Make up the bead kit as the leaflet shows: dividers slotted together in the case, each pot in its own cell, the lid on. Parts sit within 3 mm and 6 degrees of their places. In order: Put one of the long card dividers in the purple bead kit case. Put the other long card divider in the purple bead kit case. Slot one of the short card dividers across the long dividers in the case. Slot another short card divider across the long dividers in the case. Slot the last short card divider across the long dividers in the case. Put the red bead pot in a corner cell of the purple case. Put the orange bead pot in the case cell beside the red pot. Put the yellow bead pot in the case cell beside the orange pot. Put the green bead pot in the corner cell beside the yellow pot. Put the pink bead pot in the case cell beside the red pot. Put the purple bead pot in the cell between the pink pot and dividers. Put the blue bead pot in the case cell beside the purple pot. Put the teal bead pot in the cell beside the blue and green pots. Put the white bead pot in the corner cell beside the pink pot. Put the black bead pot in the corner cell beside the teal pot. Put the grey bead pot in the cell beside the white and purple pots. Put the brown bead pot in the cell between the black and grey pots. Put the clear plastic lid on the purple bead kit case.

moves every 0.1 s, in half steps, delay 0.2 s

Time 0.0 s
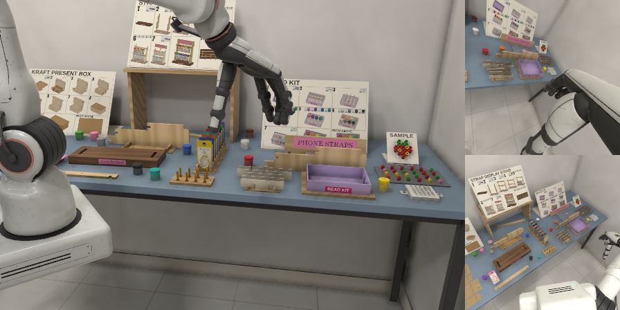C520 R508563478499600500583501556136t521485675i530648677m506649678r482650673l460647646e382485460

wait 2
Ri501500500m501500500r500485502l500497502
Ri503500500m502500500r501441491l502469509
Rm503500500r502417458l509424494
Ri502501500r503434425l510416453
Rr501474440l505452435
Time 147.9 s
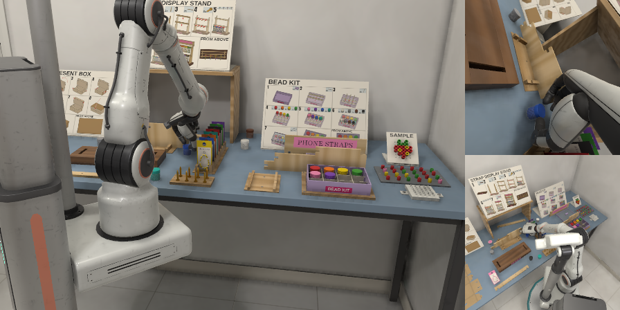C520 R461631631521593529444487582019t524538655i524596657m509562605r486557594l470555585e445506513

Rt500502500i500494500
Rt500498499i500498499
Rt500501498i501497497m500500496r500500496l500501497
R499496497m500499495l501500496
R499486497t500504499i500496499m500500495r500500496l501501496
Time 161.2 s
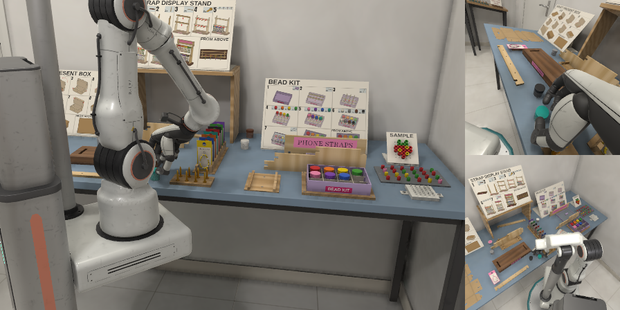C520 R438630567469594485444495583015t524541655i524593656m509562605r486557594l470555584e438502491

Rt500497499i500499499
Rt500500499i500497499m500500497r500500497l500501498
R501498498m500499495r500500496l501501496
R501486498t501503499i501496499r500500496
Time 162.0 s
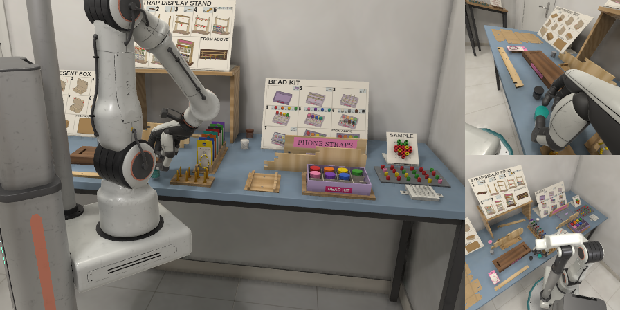C520 R439624567469594485445495584013t524541654i525590656m509561597r486557587l470557578e435502486

R570444500499520502500t500503499i500497499r500502498
R590454498499522502500t500504499m500501499
R600466492497522501500i500496499m500501499r499501498l500500499
R604478490497522501500m500501498r499501498l500501498
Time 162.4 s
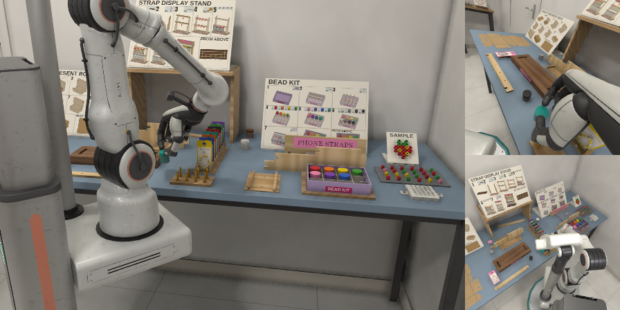C520 R452612567467594491458494590013t524541655i525590657m509562595r486559584l469557577e430502482

R608482490498524499500i501496498
R607486489498524499500t501505498m500500498r500501499
R607488489498522499500r500501499l501500499
R607490489498522499500
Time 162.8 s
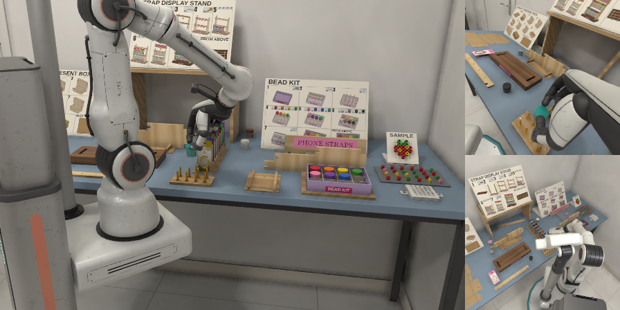C520 R475607565465594496475494597014t524541655i525589657m509563592r485560582l469558575e435502487

R608492487498524499500
R608492487499524497500
R607492489499522497500
R607494489499524497500
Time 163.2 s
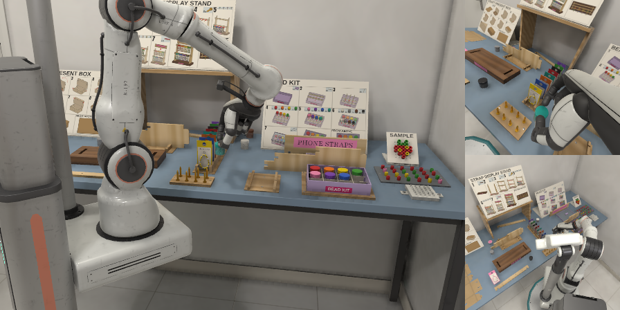C520 R498605563464593503492494600014t525541655i525590657m509563592r486560582l469558574e444502491

R607496489499524497500
R605496488499524497500
R607496489501524498500
R604498490501524498500
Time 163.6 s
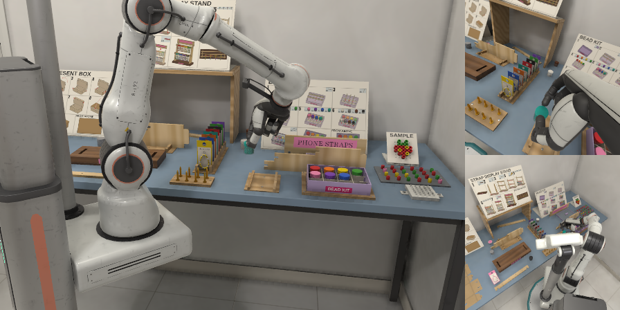C520 R521604561465593509510495599014t525541655i525590657m509563592r486560582l469558574e456504494

R607498489499524497500
R605500488499524497500
R607500489500524496500
R607502489502524497500
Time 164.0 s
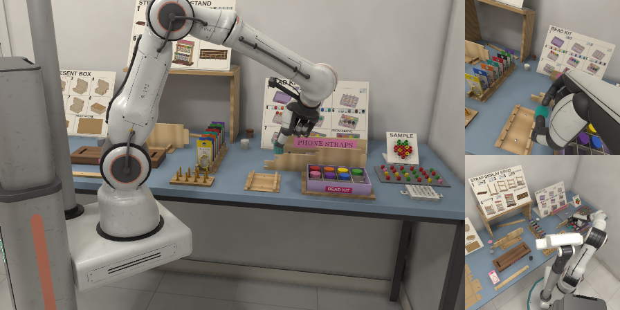C520 R544603559466593515527495596014t525541655i525590657m509563592r486560582l469558574e468508495

R603502491501524498500
R604502490499526497500
R604504490500526496500
R606506491502526497500
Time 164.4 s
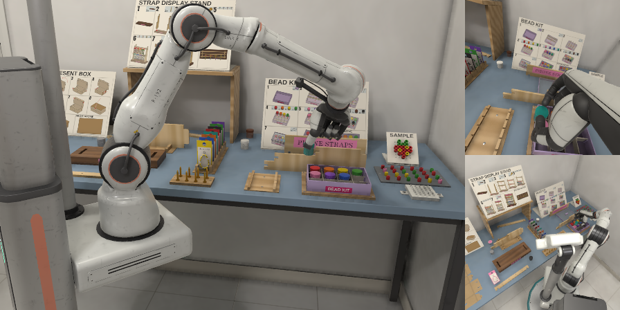C520 R568603557469593520544495590014t525541655i525590657m509563592r486560582l469558574e480514496

R604510490502524497500
R604516490500524496500
R597524490499526497500
R579538493499524497500
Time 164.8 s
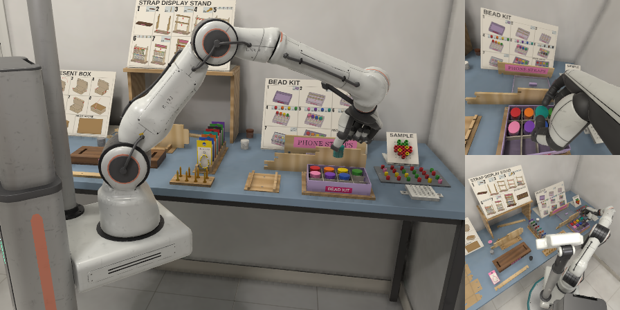C520 R591606556474593526559495580014t525541655i525590657m509563592r486560582l469558574e493523496

R556548496502518497500
R527548498502512497500
R508542498
R500526500
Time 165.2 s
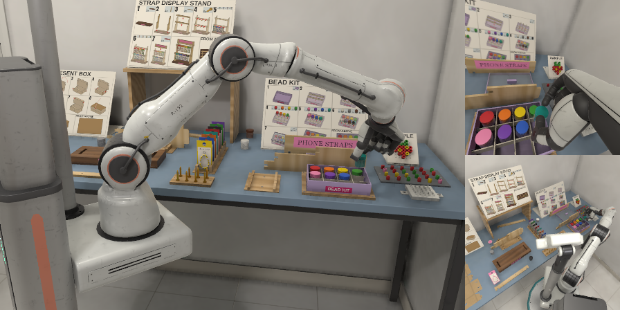C520 R604615554477593529569495572014t525542655i525590657m509563592r486560582l469558574e500530496

R497510501499502497500t500504499
R497500501t500503499i500497499m500500502r500499501l501500501
Rm500500503r500499502l501499502
Rm500499503r500499503l501499502
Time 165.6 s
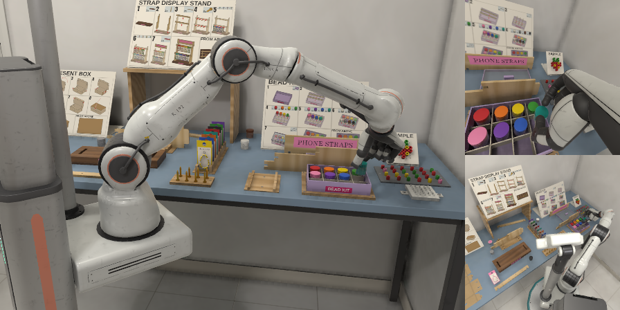C520 R604618555479593529570494571014t524541655i525590657m509563592r486560582l469558575e500530496

Rm500499502l500499502
R497498501
R496496500
hold
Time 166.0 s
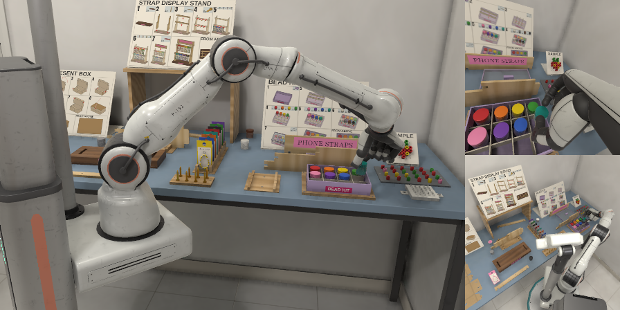C520 R604618555479593529570494571013t524541655i525590657m509562595r486559585l469557577e500530496

hold
hold
R498502499500496500500
R498508499501494503500
R498516499501494503500
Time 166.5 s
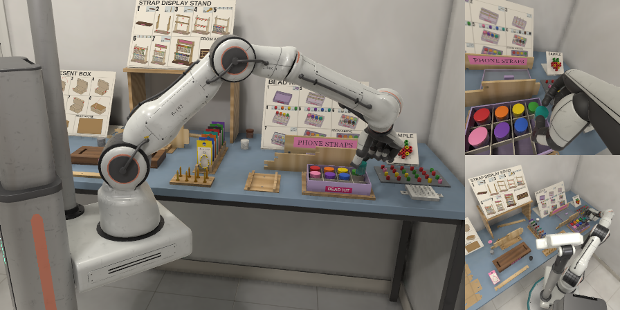C520 R604618555479593529570494571013t524541655i525590657m509562595r486559585l469557577e500530496

R498520499501494503500
R498524499
R498528499
R497524501
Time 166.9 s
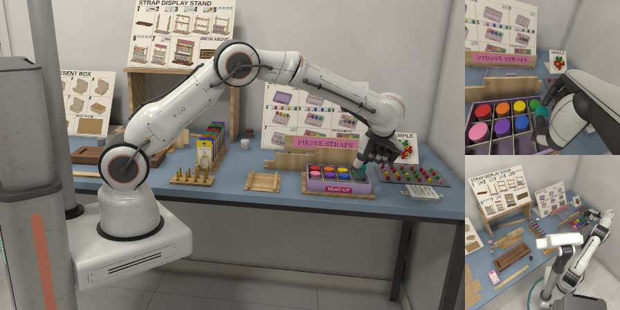C520 R604622554475593528567495574013t524541655i525590657m509562595r486559585l469557577e504533496

R497522501
R498518499
R498512499
hold
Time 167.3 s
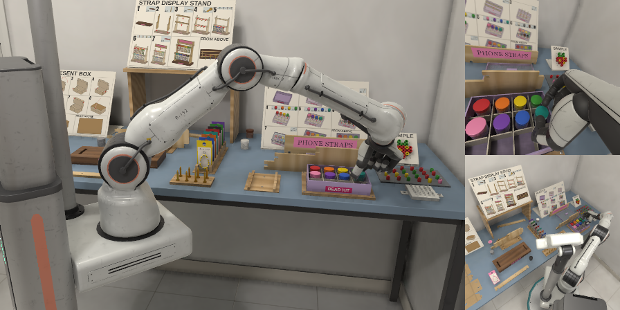C520 R604628554475593528567495574013t524541655i525590657m509562595r486559585l469557577e505535496

R497498501
hold
hold
hold
R498498499
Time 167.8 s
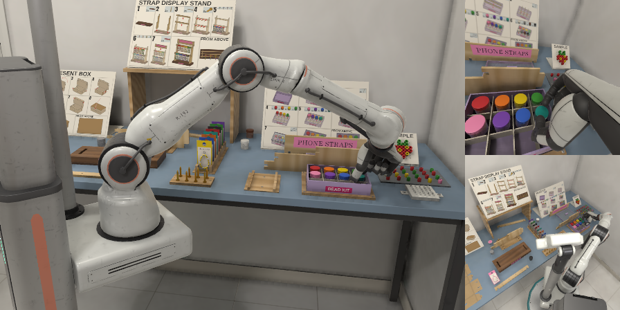C520 R604629554475593528567495574013t524541655i525590657m509562595r486559585l469557577e505535496

Rt500502499i500499499m500500501
Rt499500500i500499500m500500499
Rt500499500i500501500m500500499
Rt500498500i500502500
Rt500497500i499503500m500500501
Rt500498500i499503500m500500505r500500503l500500502
Ri500502500m500500507l501498504
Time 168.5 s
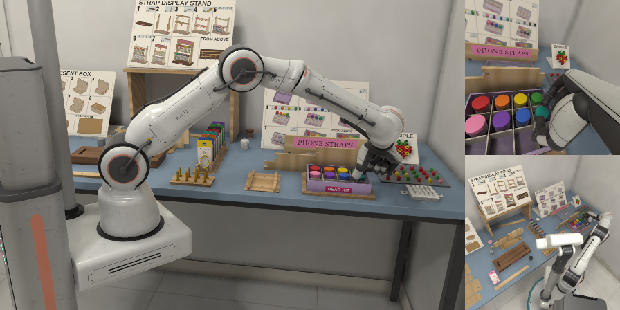C520 R604629554475593528567495574015t524540655i525591657m509562595r486559585l469557577e505535496

Ri500502500r500500503
R498486499r500499503l501500502
R497464501
R489444510t500501500m500500501r500499502l500500502
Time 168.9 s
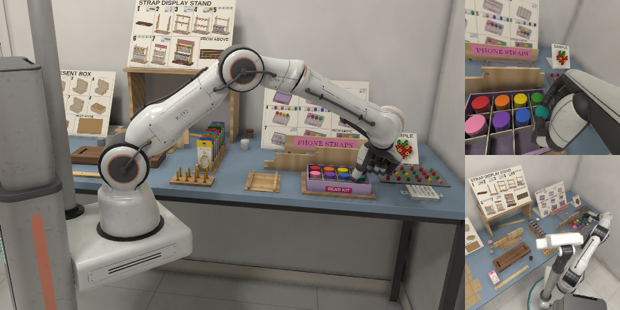C520 R604629554475593528567495574018t524538655i524594657m509562602r486559589l469555581e505535496

R476436525497498498500m500500502r500500503
R459438545494496494500m500500503r500500503l501500502
R443444564494496494500
R431458573494496494500
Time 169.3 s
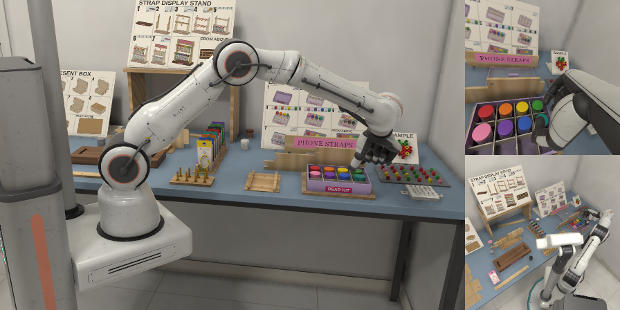C520 R601617558476593527566495575018t524539655i524594657m509562603r486558592l469555583e498528498

R425470574494498494500r500499501l500500501
R424478576494498494500
R424486576495496492500
R423494578495496492500
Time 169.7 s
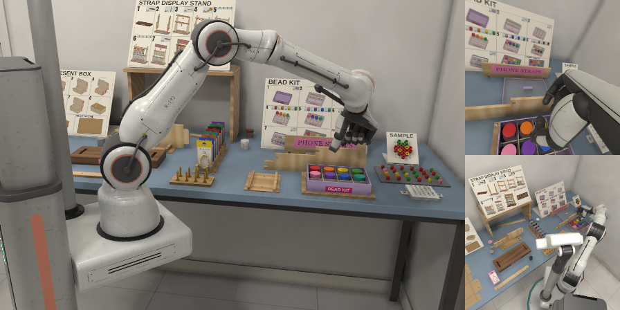C520 R586609574481596522565495576018t524539655i524594657m509562605r486557594l470556584e485518503

R423498578494496494500
R422500580496496495500
R424502576497496493500
R423502578497498493500
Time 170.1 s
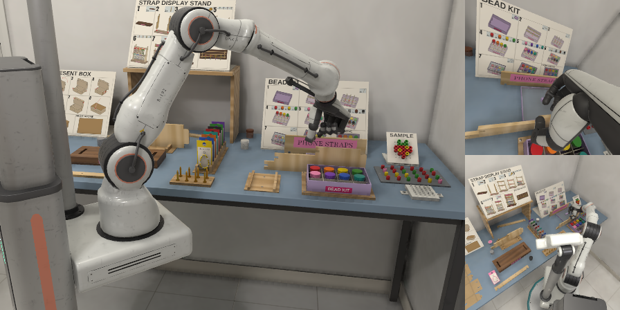C520 R570609591485597517562496578018t524539655i524594657m509562605r486557594l470555585e474513508

R423502578495498492500
R424502576495496492500
R424502576497496493500
R425502579497496493500
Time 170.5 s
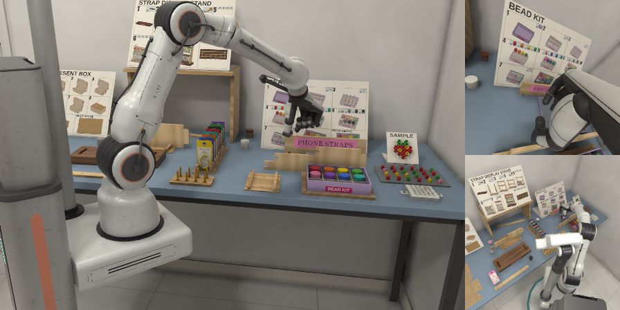C520 R553610609490599513560495579018t524539655i524594657m509562605r486557594l470555585e466511512

R424504576497496493500
R423506578497498493500
R424506576495498492500
R426512577497496493500
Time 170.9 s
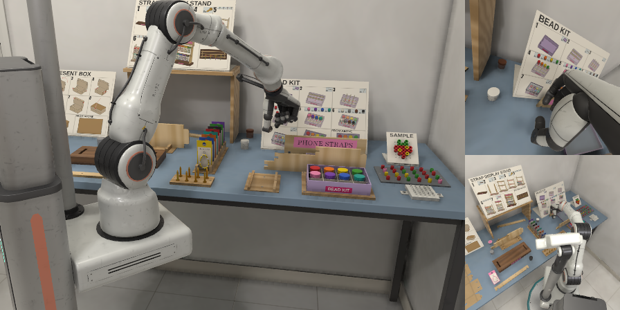C520 R537611626495599509558495581018t524539655i524594657m509562605r486557594l470555585e461511518

R426518577497496493500
R435530566497498493500
R454542547499498495500
R472548528499498497500
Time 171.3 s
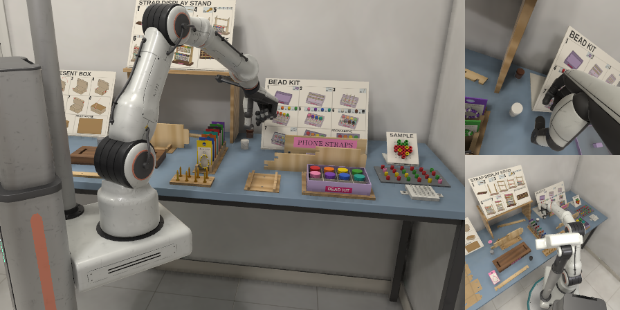C520 R522615643500600505556496583018t524539655i524594657m509562605r486557594l470555585e458514527

R489544507
R497532498
hold
hold
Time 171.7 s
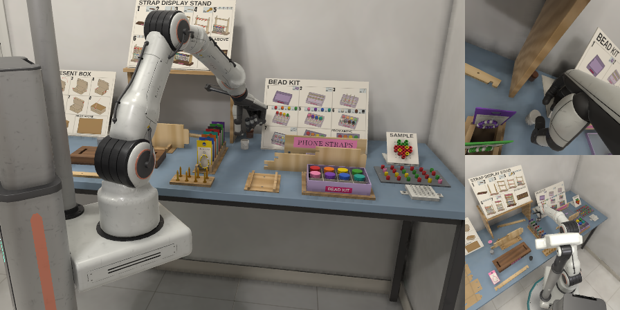C520 R516625649502600503555496583018t524539655i524594657m509562605r486557594l470555585e459517532

hold
hold
R502498497
R503498495
hold
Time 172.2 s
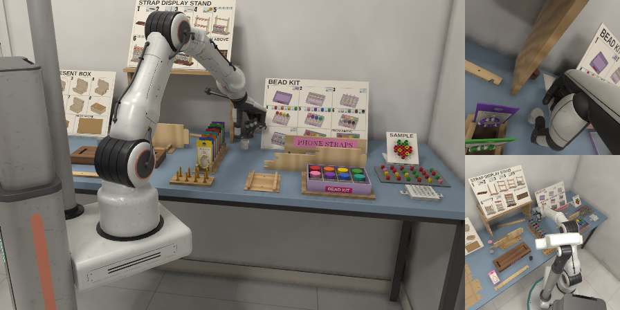C520 R516626649502600504555495583018t524539655i524594657m509562605r486557594l470555585e459517532

hold
hold
R499502497t500498500i500501500
R499508497
R499514497
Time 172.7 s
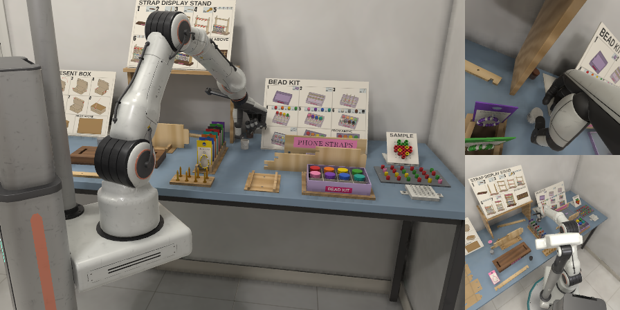C520 R517626648502600504555495583018t524539655i524595657m509562605r486557594l470555585e459517532

R499514497
R499512497
R499506497
R499502497
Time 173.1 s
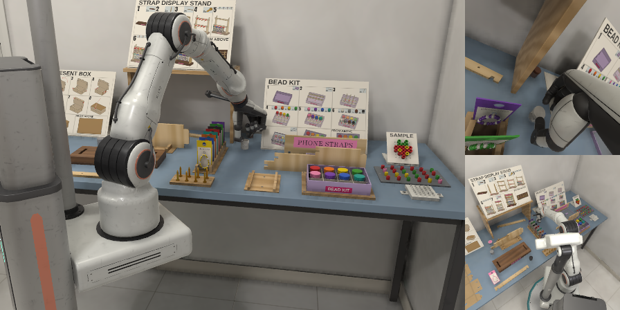C520 R517629648502600504555496583020t524538655i524595657m509562605r486557594l470555585e460518533

hold
hold
hold
Rt500506500i500495500
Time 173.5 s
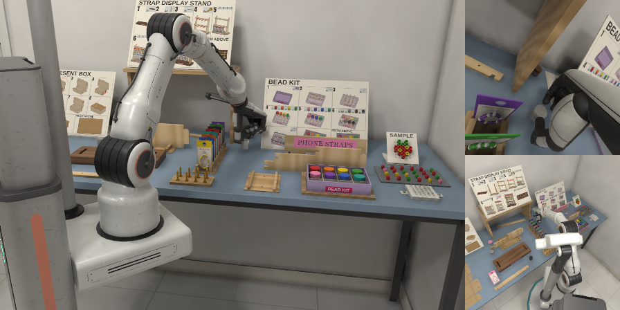C520 R517630648502600504555495583020t524537655i524595657m509562605r486557594l470555585e460518534

hold
Ri500495500
Ri501495500
Rt500498499i500498499r500500499
Rt500500498i500497498m500500497r500501496l501501497
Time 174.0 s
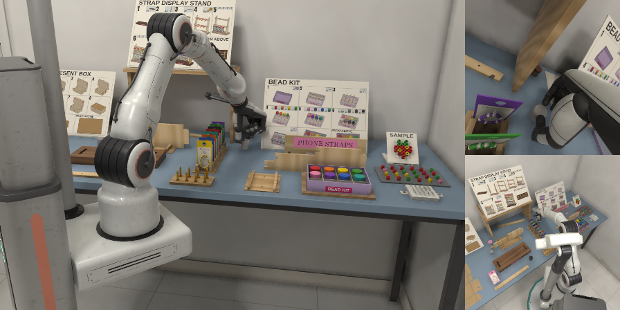C520 R517630648502600504555495583012t524543655i525590657m509562605r486557594l470555585e460518534

R499492497i500498498m500499495r500500496l501501496
R499476497t501504499i501496499r500500496
R502456497t501503500i501497500m500500495r500500496l500500497
R505440491500502500500t500502500i500498500m500500496r500500496l500500497
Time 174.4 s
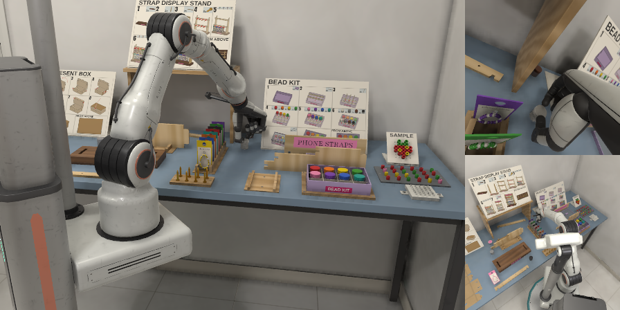C520 R517629648502600504555495583013t524541654i525589656m509561600r486557590l470556581e459518533

R513438470497506501500m500501497r500501497l500501497
R527442444497508501500r499502498
R540454421499510502500
R547464409498512503500t501503500i501497499
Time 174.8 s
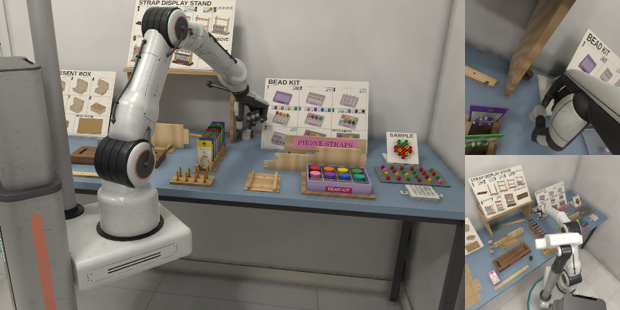C520 R520616642502600503558496581013t524541654i525589657m509562596r486558586l470557578e457513526

R549474406496512502500t501504499
R551480402496512502500i501496499m500500499r500501499l501500499
R550482400496512502500i500495498m500501498r500501498
R550484400496512502500t500505499m500501497r500501497l500500498
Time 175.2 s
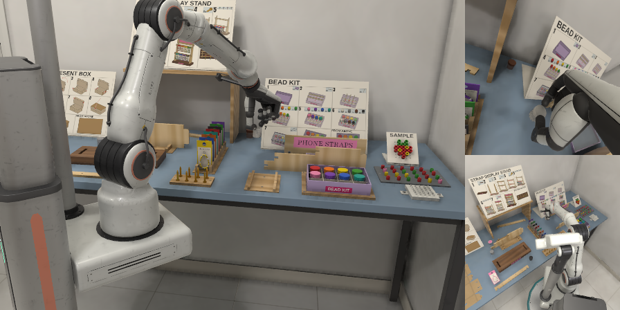C520 R530610622501600503565498576013t524542655i525589657m509562596r486559585l469558577e455508514

R552484401496510502500t500505498m500501497l500501498
R553486399496510502500i501495498r500501498
R553488399496512502500
R551492398496512502500
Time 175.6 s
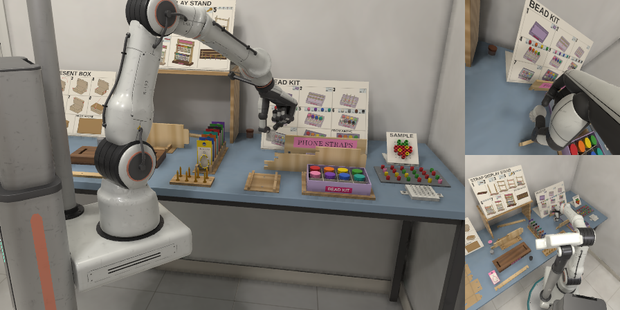C520 R541607601499600502571500570013t524542655i525589657m509563592r486560582l469559575e453505505

R552492401496512502500
R552496401496512502500
R552498401496512502500
R551500402496512502500
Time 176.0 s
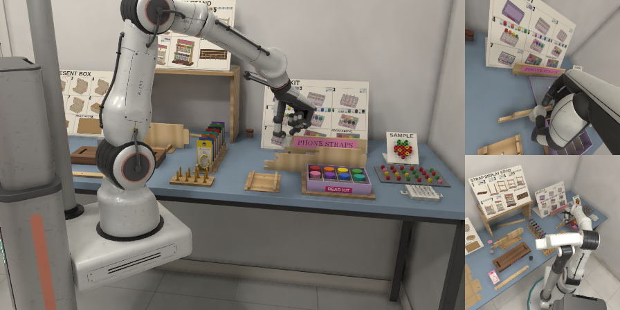C520 R552605579497600501577502563013t524542655i525589657m509563592r486560582l469559575e452504499

R552504401496512502500
R551510402496512502500
R544522414497510501500
R535538430497510501500
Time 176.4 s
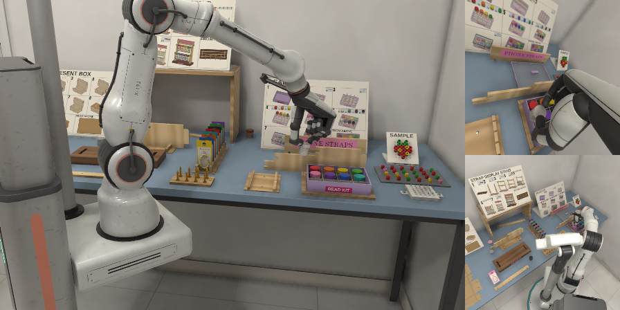C520 R563606558494600500583505556013t524542655i525589657m509563592r486560582l469559575e454504496

R522546455497508501500
R510546480
R500532496
R498512499t501504499i501496498
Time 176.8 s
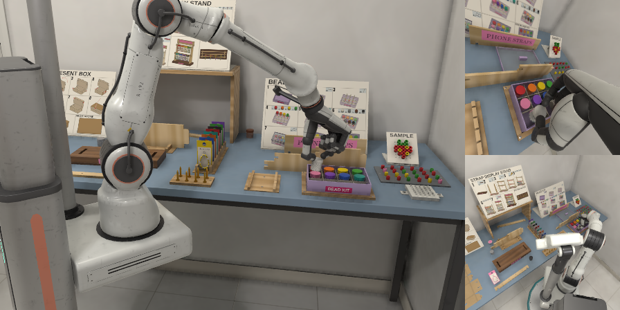C520 R569615548493600500585506552013t524542655i525589657m509563592r486560582l469559575e459505496

Ri501495498
R498500499498500499500t500503499i500496498m500499501r500500501
Rm500499502r500499502l501499502
Rm500499503r500499502
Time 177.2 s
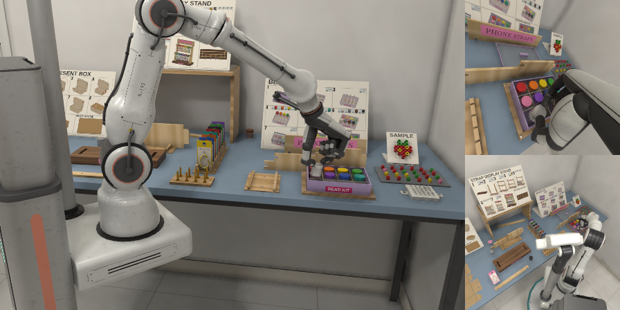C520 R569617548494600499585506552013t524541655i525588657m509563592r486560582l469559575e459505496

R497500501r500499502l501499502
R499506502497500498500
R500514500
R498520499497500498500
